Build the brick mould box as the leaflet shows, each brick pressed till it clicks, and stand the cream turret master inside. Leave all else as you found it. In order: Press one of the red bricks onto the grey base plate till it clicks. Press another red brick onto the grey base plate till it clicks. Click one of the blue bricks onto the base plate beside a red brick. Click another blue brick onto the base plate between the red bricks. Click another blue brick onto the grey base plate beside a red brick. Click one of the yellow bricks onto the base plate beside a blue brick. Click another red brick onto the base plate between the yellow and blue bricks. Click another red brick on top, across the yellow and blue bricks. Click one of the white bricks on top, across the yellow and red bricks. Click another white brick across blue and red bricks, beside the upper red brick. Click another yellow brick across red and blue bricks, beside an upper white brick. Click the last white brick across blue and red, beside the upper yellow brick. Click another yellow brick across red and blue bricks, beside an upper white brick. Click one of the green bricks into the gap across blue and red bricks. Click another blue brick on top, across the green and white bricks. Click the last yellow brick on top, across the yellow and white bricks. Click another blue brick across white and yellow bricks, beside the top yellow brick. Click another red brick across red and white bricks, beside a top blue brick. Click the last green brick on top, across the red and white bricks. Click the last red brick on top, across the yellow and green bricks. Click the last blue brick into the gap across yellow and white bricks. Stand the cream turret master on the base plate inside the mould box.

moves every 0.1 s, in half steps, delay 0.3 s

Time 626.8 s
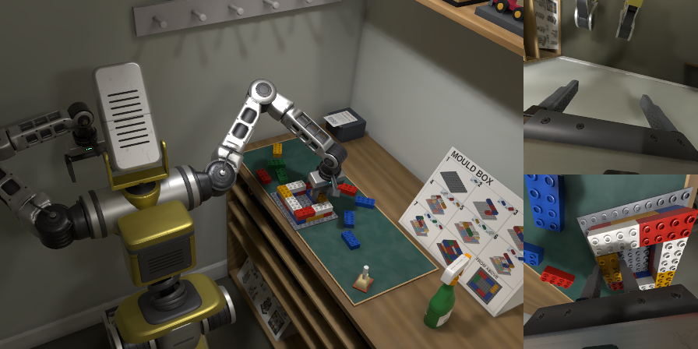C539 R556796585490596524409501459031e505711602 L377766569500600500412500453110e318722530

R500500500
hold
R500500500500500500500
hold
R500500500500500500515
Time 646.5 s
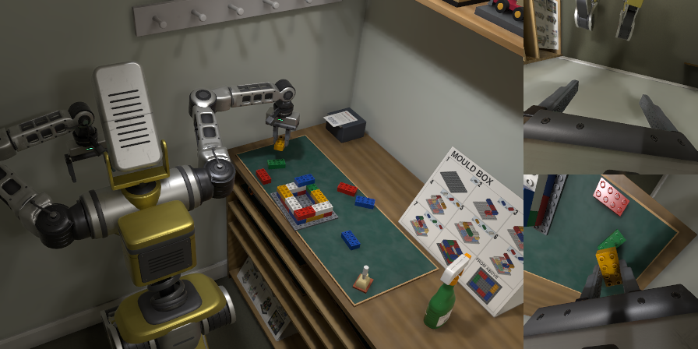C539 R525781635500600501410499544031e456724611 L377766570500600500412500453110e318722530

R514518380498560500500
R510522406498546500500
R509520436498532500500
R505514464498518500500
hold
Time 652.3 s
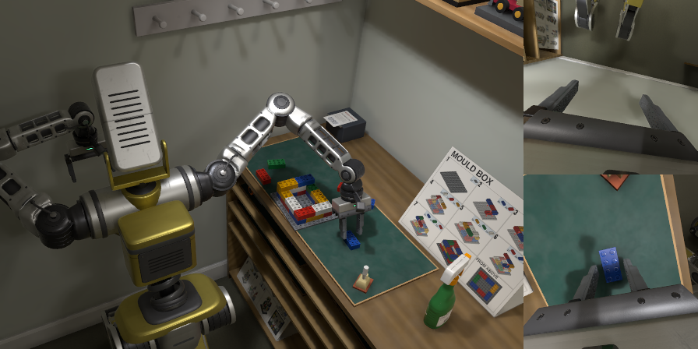C539 R578799543510597476408499462046e520719597 L378766570500600500412500453110e318722530

hold
hold
hold
R500500500502500498460
R500500500502500498460
R500500500500500500462
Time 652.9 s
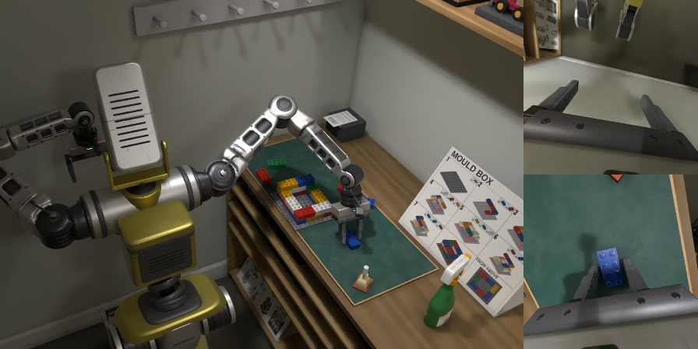C539 R578802543510597476408500462046e521720597 L377766570500600500412500453110e318722530

hold
R500496500
R500488500
R500476502
R497462504
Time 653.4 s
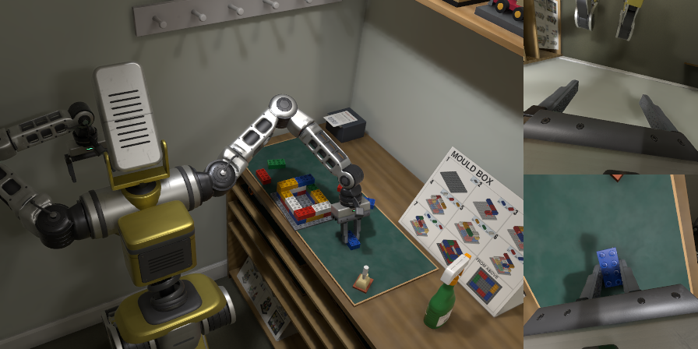C539 R578802543510597476408500462031e521720597 L377766570500600500412500453110e318722530

R486450509
R469440524
R446438544
R424444562
R410458574500498502500
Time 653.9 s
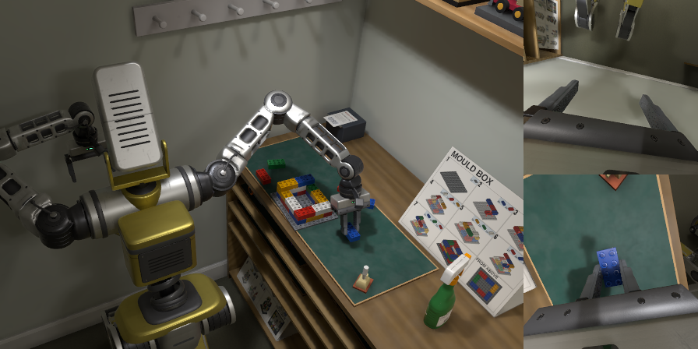C539 R575791545510597476408500462031e514716600 L378766570500600500412500453110e318722530

R402474581
R400486582500498502500
R400496584
R405504579
R417508569500498500500e389514494
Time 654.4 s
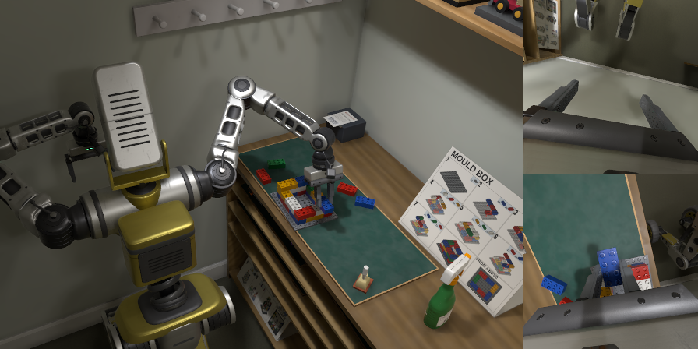C539 R552781565511597476408500460031e483712609 L377766570500600500412500453110e318722530

R436512555
R456514536
R478512520
hold
R498502502
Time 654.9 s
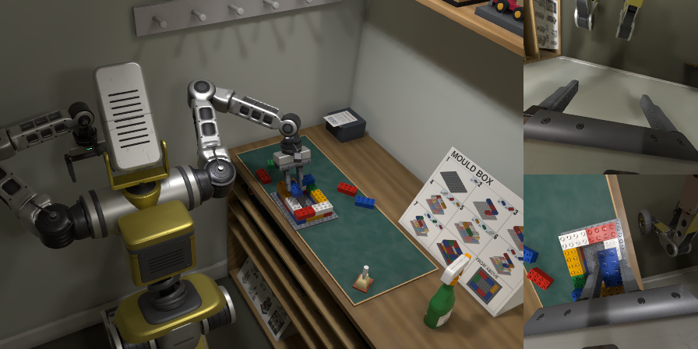C539 R532783581511596476409501459031e457716609 L377766570500600500412500453110e318722530

R500500500
hold
R500504500
R500510498500500502500
R500516498
R500516500
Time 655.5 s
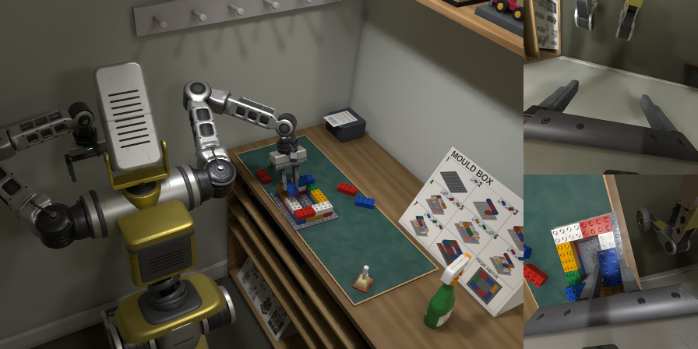C539 R531784582511596476409500459031e455717608 L377766570500600500412500453110e318722530

R500516502
R500516502
R500516500
R500514500
R500514500
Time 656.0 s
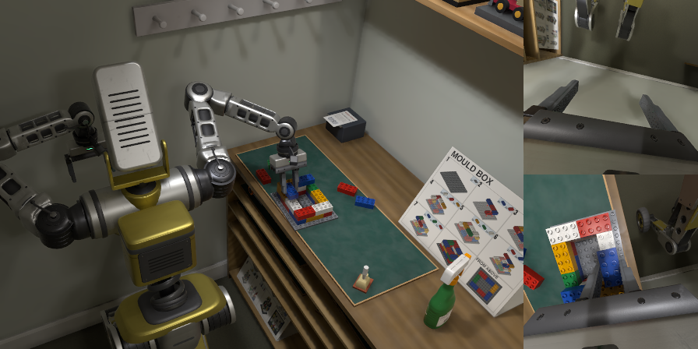C539 R531788582510597476409500459031e457718609 L377766570500600500412500453110e318722530

R498518498
R498522498502500502500
R496526497
R498520498
R500508500500500502500
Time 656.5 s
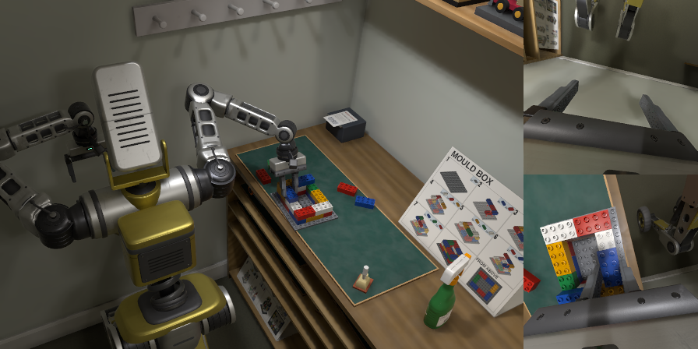C539 R531791582511597476409500459031e457719610 L377766569500600500412500453110e318722530

R500502500
hold
hold
hold
hold
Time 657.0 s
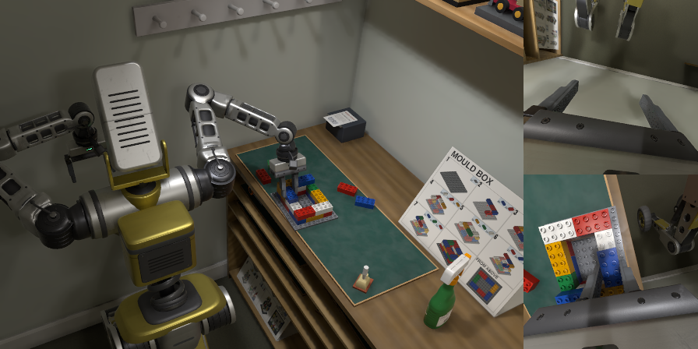C539 R531791582511597477409500459031e457720610 L377766570500600500412500453110e318722530

R500502500500500500515
hold
R500500500
hold
R500490500
R500474500
R497460505498500500500
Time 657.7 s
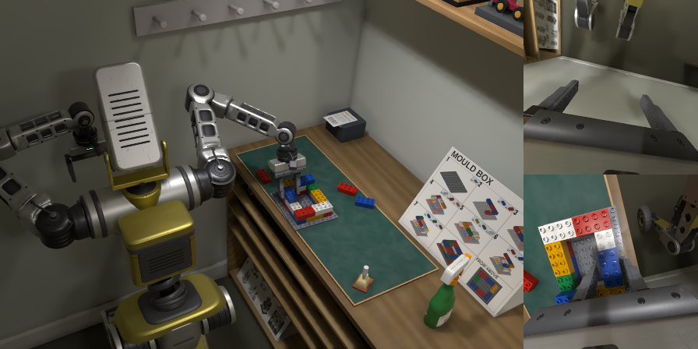C539 R531792582511597476409500459046e457720610 L377766570500600500412500453110e318722530

R491454515
R481464535496500497500
R466484560493500496500e446516485
R450498586489500496500
R440506606487498493500
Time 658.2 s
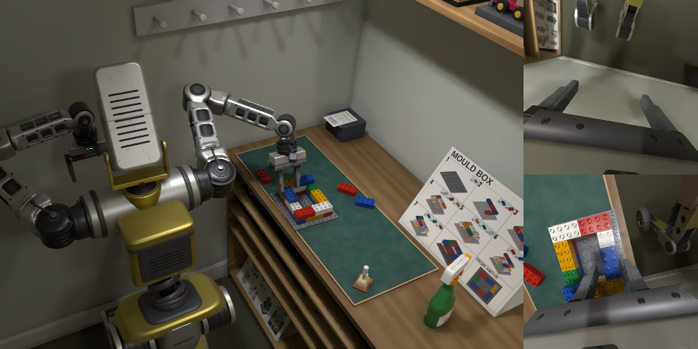C539 R530783584511596476409500459046e452718608 L377766570500600500412500453110e318722530

R437524610487498493500
R441548600489500496500
R454556578490500498500
R469550553494500499500e497532504
R484532529e500516502
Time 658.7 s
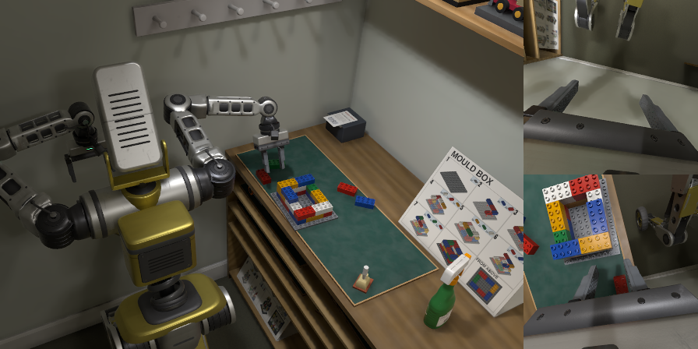C539 R515785609517592465409501458046e438731605 L377766570500600500412500453110e318722530

R496514511e498506500
R500504502
hold
hold
R502514500
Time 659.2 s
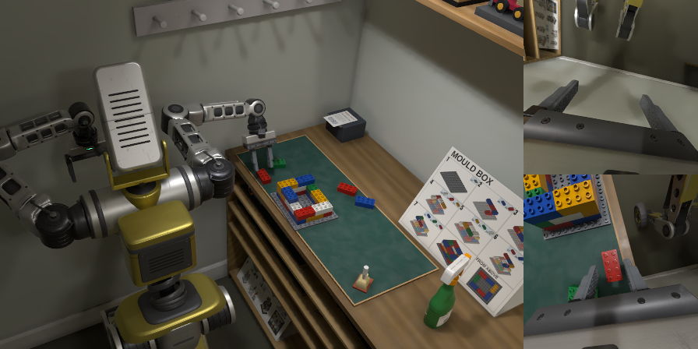C539 R510794619517591462409500458046e437736605 L377766570500600500412500453110e318722530

R502528500
R500534500
R500530500
R500522500
R500512500
R500506500
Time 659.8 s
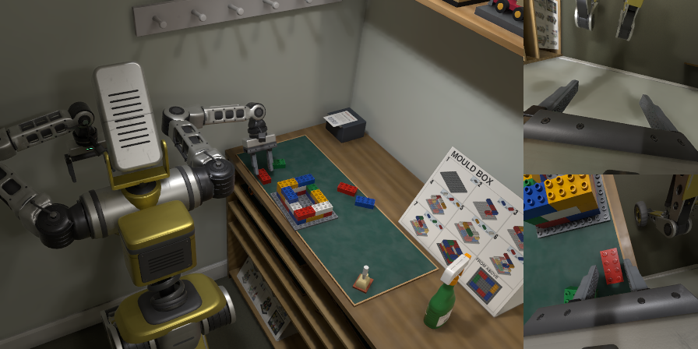C539 R510799619517591462409500458046e438739605 L377766570500600500412500453110e318722530

hold
hold
hold
R500500500500500500460
R500500500500500500460
